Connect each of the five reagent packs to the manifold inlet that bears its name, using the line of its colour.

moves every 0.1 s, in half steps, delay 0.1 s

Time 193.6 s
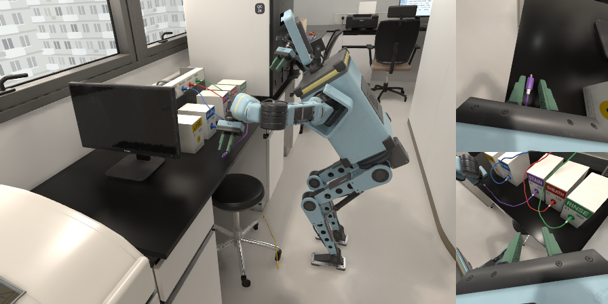C527 R554606706440570463448500585040e615614781 L483655563469571436410500544027e531605528

L500510496e502512494
L500510498
L500510500
L500512500
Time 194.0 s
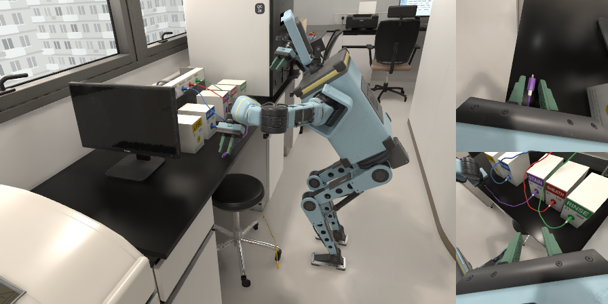C527 R554606706440570463448500585040e614614781 L483657562469571437410500544027e531607527

L500512500
L500512500
L500512500
L500500500
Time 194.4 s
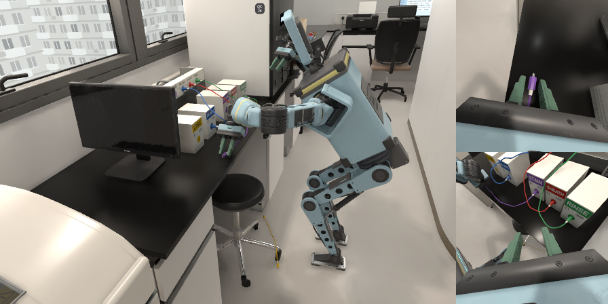C527 R554606706440570463448500585040e614614781 L483659562469571436410500544027e531608528

hold
hold
hold
hold
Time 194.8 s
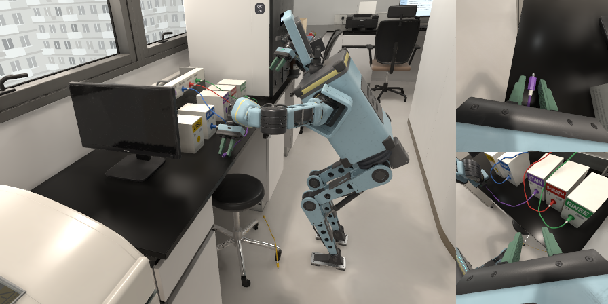C527 R554606706440570463448500585040e614614781 L483659562469571436410500544027e531608528

hold
L500500502
L500500502502498500473
L500500502
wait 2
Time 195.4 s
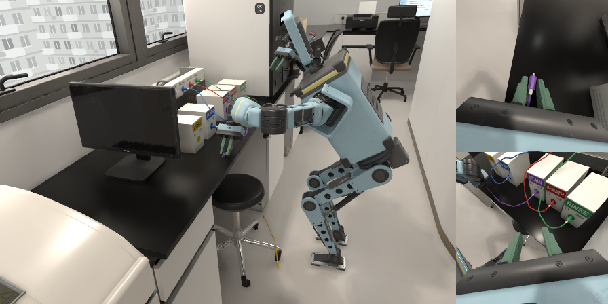C527 R554606706440570463448500585040e614614781 L483659563469571437410500543014e531608528

hold
hold
L500488500
L500470504500502500500
L501446512500510500500
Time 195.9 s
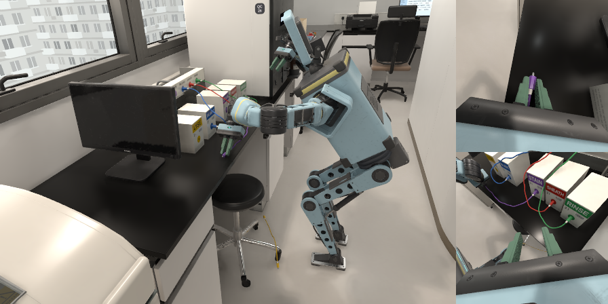C527 R554606706440570463448500585040e614614781 L483658563469571437410500543013e531608528

L499428522500520500500e508474500
L498422532500528500500e508468502
L498426540498534500500e506466506
L494428544500536500500e504474506
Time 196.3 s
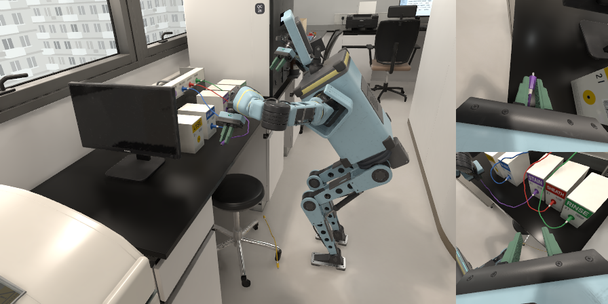C527 R554606706440570463448500585040e614614781 L483646566463571441415500553013e532603527

L488432547500536500500e498488506
L478434547500538500500
L468440550500538502500e491492514
L457442552500536502500e487492517
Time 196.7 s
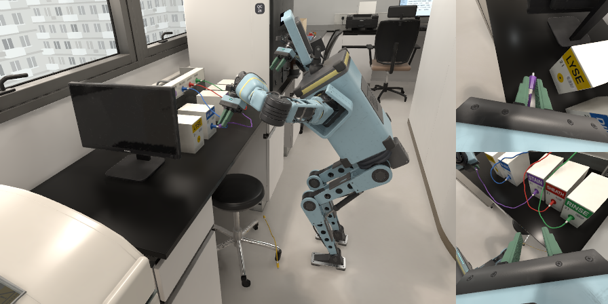C527 R554606706440570463448500585040e614614781 L481629577446571454435500576013e532598529

L445448553500536500500e483490523
L435450553500538500500e481494525
L431452556500538502500e478496531
L429454558500538502500e480490533
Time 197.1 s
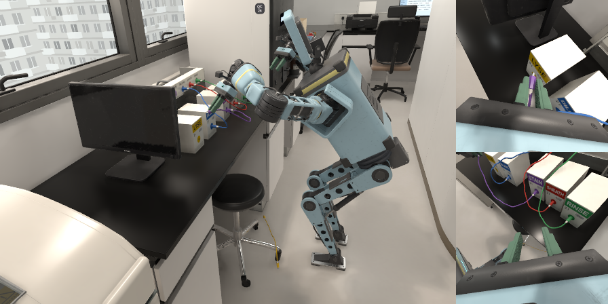C527 R554606706440570463448500585040e614614781 L471618588437571469456500590013e529597534

L429456564500538502500e476492539
L432466572500538502500e470504544
L434476579500536502500e469502552
L438488589500536502500e471494558
